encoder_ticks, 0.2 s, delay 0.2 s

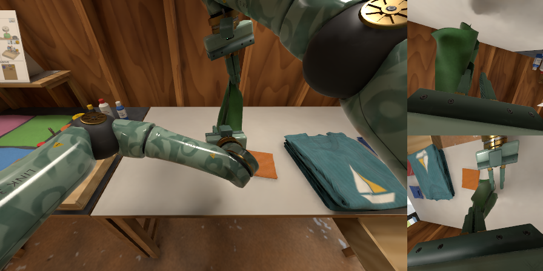R joints 127 -9 -104 27 165 -153 86, 602 -91 1171, 3 -32 -95, -15 94 -32, 2. L joints 98 -1 -104 98 57 -125 152, 580 -55 1005, 96 9 -25, -9 100 -2, 22. Torso joints 268. Base. Head 0 40. Camera 180 0 1312, 76 0 -65, 0 -100 0
3496,1948,870,2354,3922,307,3022,2,3167,2035,861,3159,2701,627,3782,22,268,0,0,2048,2048,2505

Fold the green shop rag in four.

3496,1948,870,2354,3922,307,3022,3,3167,2035,861,3159,2701,627,3782,22,268,0,0,2048,2048,2505
